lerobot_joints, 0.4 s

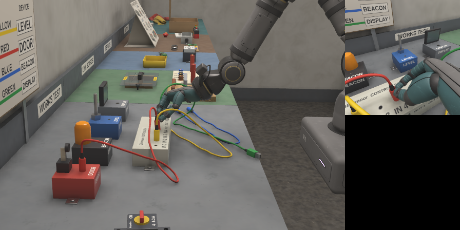R joints 41 29 21 126 -28 -28 67, 534 -85 941, 51 54 -67, 70 -71 -4, 0, tips 12 35 103, 14 46 104, 6 37 58. Torso joints 588. Base. Camera 474 1023 1290, 3 -96 -29, -100 -3 1
{"j1.pos": 41.2, "j2.pos": 29.4, "j3.pos": 20.8, "j4.pos": 125.9, "j5.pos": -28.2, "j6.pos": -27.9, "j7.pos": 67.4, "grip.pos": 0, "thumb_x.pos": 12.3, "thumb_y.pos": 35.3, "thumb_z.pos": 102.7, "index_x.pos": 14.3, "index_y.pos": 45.8, "index_z.pos": 104.1, "middle_x.pos": 5.6, "middle_y.pos": 37.1, "middle_z.pos": 57.5, "t1.pos": 587.6, "forward.pos": 0.0, "left.pos": 0.0, "turn_left.pos": 0.0}

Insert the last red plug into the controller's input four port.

{"j1.pos": 40.6, "j2.pos": 29.1, "j3.pos": 21.0, "j4.pos": 125.6, "j5.pos": -27.5, "j6.pos": -27.3, "j7.pos": 67.3, "grip.pos": 0, "thumb_x.pos": 13.6, "thumb_y.pos": 36.8, "thumb_z.pos": 102.2, "index_x.pos": 14.6, "index_y.pos": 43.7, "index_z.pos": 103.4, "middle_x.pos": 5.6, "middle_y.pos": 37.3, "middle_z.pos": 56.8, "t1.pos": 587.7, "forward.pos": 0.0, "left.pos": 0.0, "turn_left.pos": 0.0}
